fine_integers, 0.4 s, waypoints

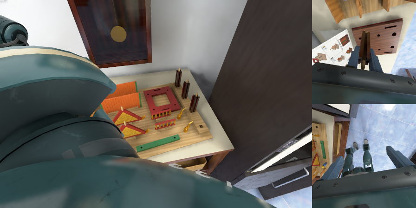R 382 -166 454, 0 0 -100, 0 -100 0, 110. L 19 626 270, -17 19 -97, -76 -65 0, 24. Base. Head 49 49. Camera 81 59 629, 44 50 -75, 75 -66 0
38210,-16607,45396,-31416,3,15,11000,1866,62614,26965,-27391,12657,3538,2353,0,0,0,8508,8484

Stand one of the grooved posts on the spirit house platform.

38206,-16613,45456,-31414,-4,5,11000,-8915,71979,23959,-28891,9330,3759,42,-2,-2,0,8505,8483
